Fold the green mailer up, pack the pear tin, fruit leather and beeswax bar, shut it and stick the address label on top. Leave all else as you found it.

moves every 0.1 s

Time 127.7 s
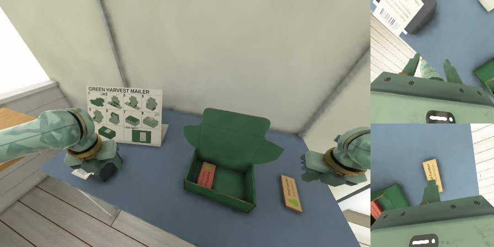C539 R608607308509598518590500456009e641542238 L439596314497599514597500525060e377550274 E500539

R499543496493496503540
R499526497496498502537
R499509498
hold
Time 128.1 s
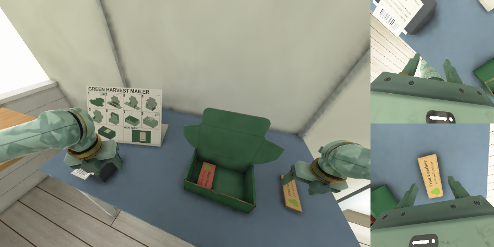C539 R608618306505599511591500460076e641545241 L439595314496599514597500525060e377550274 E500539

hold
hold
hold
R499511500
R499523501
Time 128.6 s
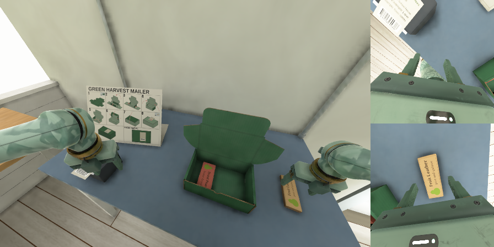C539 R608620307505599511591500459076e641546241 L439595314496599514597500525060e377550274 E500539

R499526501
R500522500
R500513500
hold
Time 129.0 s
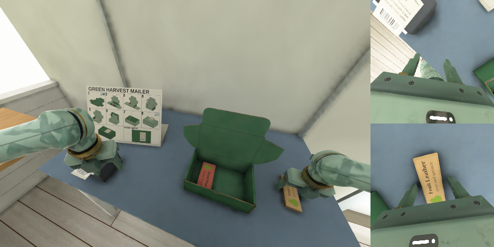C539 R608629307505599511591500460076e640549243 L439595314496599513597500525060e377550274 E500539

hold
R500499499500500500461
hold
hold
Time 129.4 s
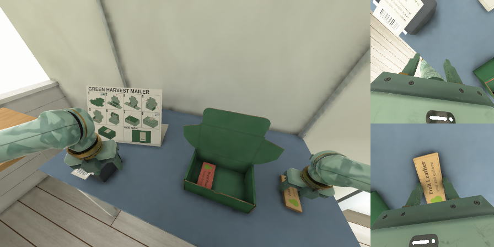C539 R608629307505599511591500460049e640549243 L439595314496599514597500525060e377550274 E500539

hold
R500499500500500500490
R500499500500500500490
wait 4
R497480496
R493460492
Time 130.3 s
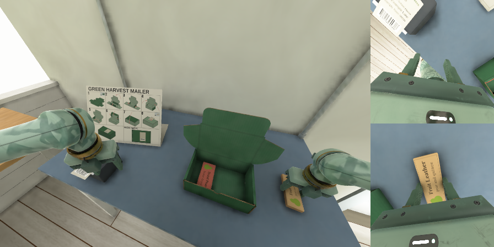C539 R607624306505599511591500459049e640548242 L439596314496599513597500525060e377550273 E500539

R485451486497499501500
R478454481494498502500
R468460480492498503500
R460467482492498503500
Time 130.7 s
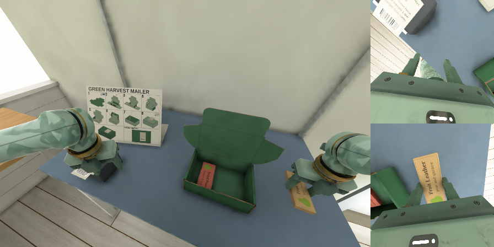C539 R596606299501600504592500461049e641544241 L439596314496599513597500525060e377550274 E500539

R452477492494497502500
R447486504e486518550
R445494513501498500500
R446498517503499499500
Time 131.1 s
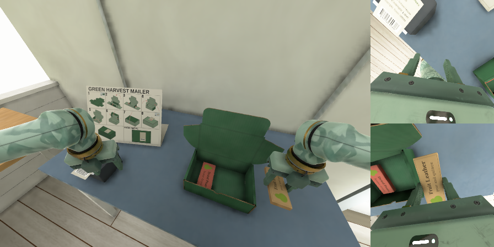C539 R574601302501600501593500464049e636550259 L439596314496599513597500525060e377550274 E500539

R449500518504499499500
R452501518505499498500
R453502519507500498500
R457502518507500499500
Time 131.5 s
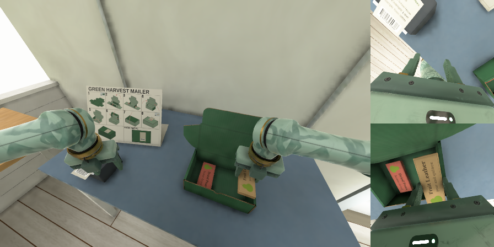C539 R554602310504600509593499464049e622555281 L439596314496599513597500525060e377550274 E500539

R473501511
R490500503502500500500
hold
hold
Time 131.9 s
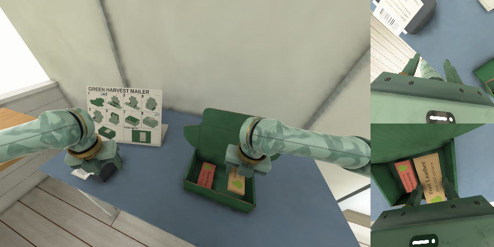C539 R549603312505599512593500465049e616556287 L439596314496599514597500525060e377550274 E500539

hold
hold
R501500500
hold
hold
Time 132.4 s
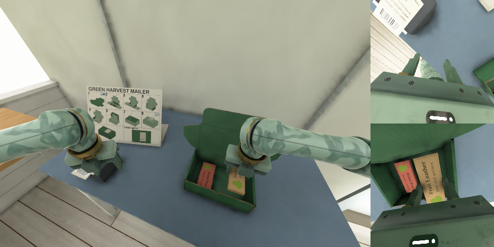C539 R550603312505599512593500464049e616556287 L439596314496599513597500525060e377550274 E500539

hold
R500512504
R499526507500499500500
R499537506
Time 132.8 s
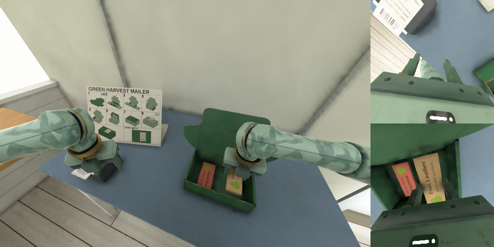C539 R550610314505599511594499465049e615560286 L439596314496599513597500525060e377550274 E500539

R500540503e497532490
R501539501e498530488
R500535501
R500526501
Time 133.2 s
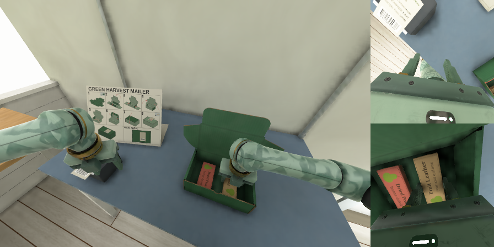C539 R550626315505599511594499465049e614571282 L439595314496599514597500525060e377550274 E500539

R500516500
R500507499
hold
R500500499
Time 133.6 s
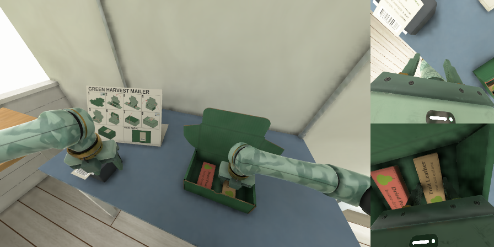C539 R550629315505599512594500465049e614574281 L439596314496599513597500525060e377550274 E500539

R500500499500500500515
hold
hold
R500499500
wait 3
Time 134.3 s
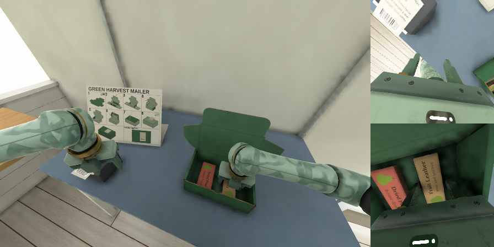C539 R550629315505599511594499465064e614574281 L439596314496599513597500525060e377550274 E500539

R499476499 L481500515500488500500
R500452497 L461502531500476500503
R504442495499500501500 L451502538500470500500
R510446492496500501495 L451502538500470500500
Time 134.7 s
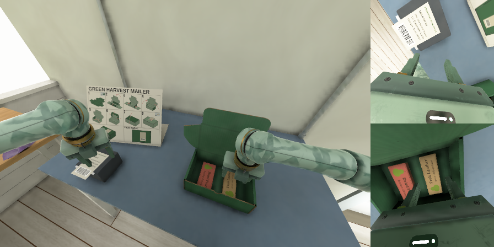C539 R551610313503599511594501465063e616564284 L424596326493599511583500555063e376549271 E500539

R526458488494501502500 L452501538501470501500
R541471485492501502488 L452502538501470501504
R552484483492500502500e536486457 L453502537501470501500
R552492484493500502493 L453503537501470501500
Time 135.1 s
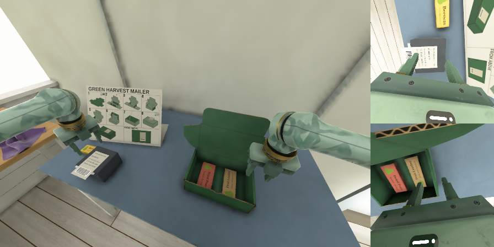C539 R565600308500600503594500465047e628553274 L406597340489599507557500582067e377548273 E500539

R534498489495500501500 L455509535501474501500
R513499496 L458516531501480501504
L464526525501487501500
L472532519501494500500
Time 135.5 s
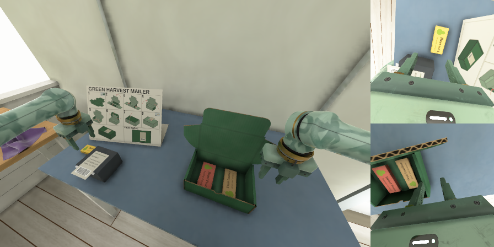C539 R573599306499600498594500465040e633552266 L387606354487599503529501596071e382551280 E500539

L477535515501498500500
L479533513
R500500499 L487522508
hold
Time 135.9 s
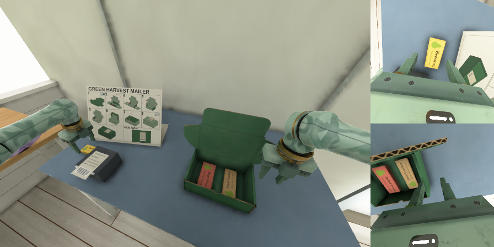C539 R573599305500600498594500465040e633551266 L380617358487599503528500596071e387556284 E500539

hold
hold
hold
hold
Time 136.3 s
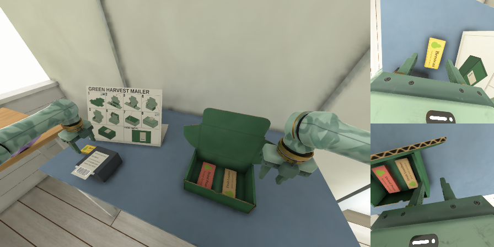C539 R573599306500600498594500465040e633552266 L380617358487599504528500596071e386557284 E500539

L498512503
L497524505
L498528504
L500524501
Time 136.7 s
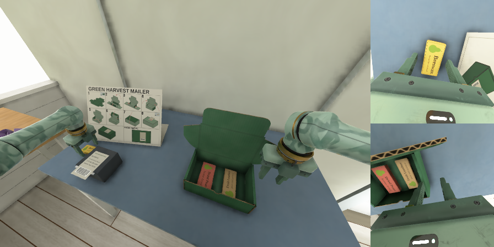C539 R573599305500600498594500465040e633552266 L379626360487599503528500596071e390560286 E500539

L500514500
hold
hold
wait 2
L500499499500500500465
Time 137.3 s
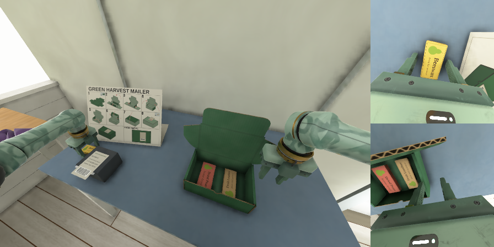C539 R573599306500600498594500465040e633552266 L379628360487599504528500596071e391562287 E500539

hold
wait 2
L500500500500500500490
L500500500500500500490
hold
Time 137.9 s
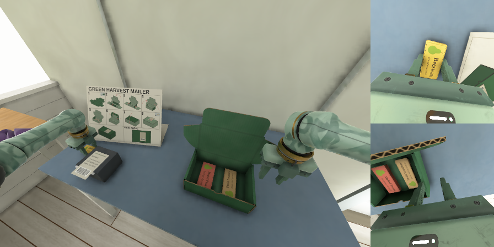C539 R573599306500600498594500465040e633552266 L379628360487599504528500596044e391562287 E500539

hold
L501476500
L502452500
L502440499
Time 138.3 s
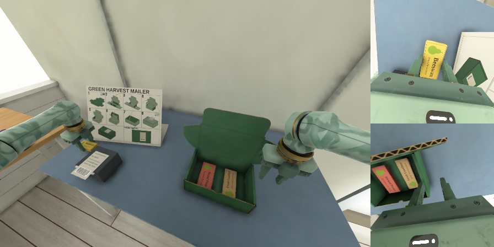C539 R573599306500600498594500465040e633552266 L380616360487599504528500596044e388558285 E500539

L505442497500501500500
L519452493500506500500
L536465488499512500500
L549480484499516500500
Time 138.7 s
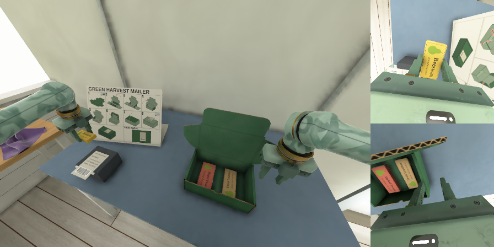C539 R573599306500600498594500465040e633552266 L390598357487599506539500592044e384551283 E500539

L556491482499519500500
L560498481499520500500
L561499480499520499500
L561498480499520499500
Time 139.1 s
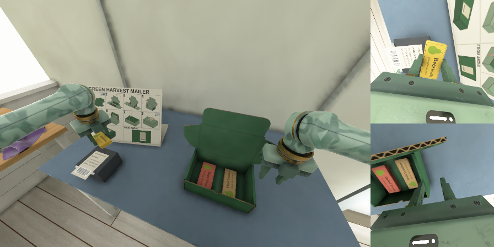C539 R573599306500600498594500465040e633552266 L415597349489599509563500577044e384551282 E500539

L561498481500521499500
L561499482500522499500
L561499483499523499500
L562499483499523500500
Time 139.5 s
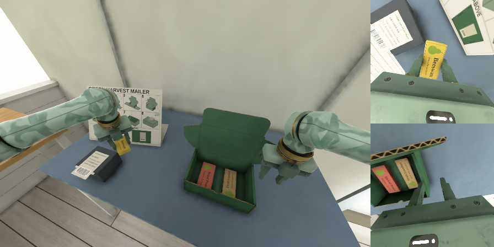C539 R573599306500600498594500465040e633552266 L441597342492599512585500553044e389552288 E500539

L562500483500523500500
L561500483500523499500
L561500483500523499500
L561499483500523499500
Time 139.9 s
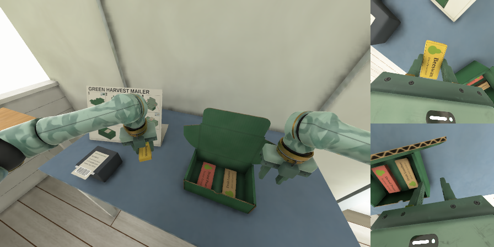C539 R573599306500600498594500465040e633552266 L463597336496599513596500527044e401552297 E500539

L561499483500523499500e540507521
L561500484500522499500e543509519
L560501484500521499500e546508516
L559502486500518499500e548507513
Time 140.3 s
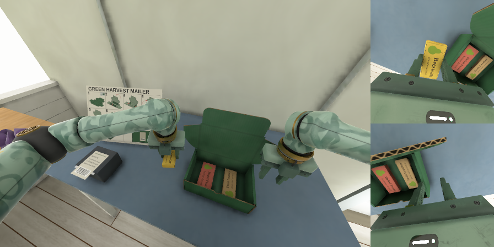C539 R573599305500600498594500465040e633551266 L489598329500599514600500494044e419555305 E500539

L557503487500516499500e548508510
L556506489500514499500e549509507
L555507491501512499500e549509503
L554507492501510499500e550508499
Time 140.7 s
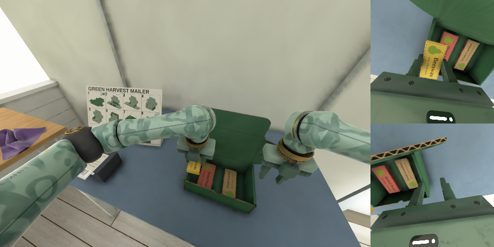C539 R573599305500600498594500465040e633551266 L516600324504599513596500472044e440558308 E500539

L550506492501509499500e547508496
L532504495500506499500
hold
L500499500
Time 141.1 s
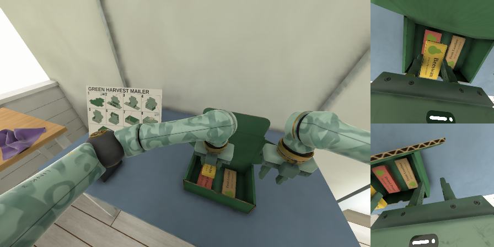C539 R573599305500600498594500465040e633551266 L527602322505599513594500465044e453560307 E500539

hold
L499501500
L498511503
L496521506
